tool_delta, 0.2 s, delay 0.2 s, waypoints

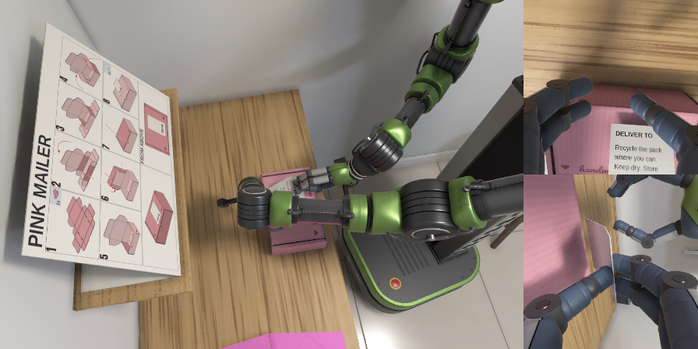R 54 993 430, -93 34 -13, -34 -94 -5, 0, tips 0 -4 144, 12 7 146, -12 7 146. L -73 1019 369, -3 100 -1, -13 0 99, 33, tips 0 26 145, 12 -24 146, -12 -25 147. Base. Camera 1966, -5 90 43, 100 5 0

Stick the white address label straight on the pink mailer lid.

R500476502501498501500t500523487i500476486m500476486 L496503499500500500501t500500500i500500500m500499500 B500500501
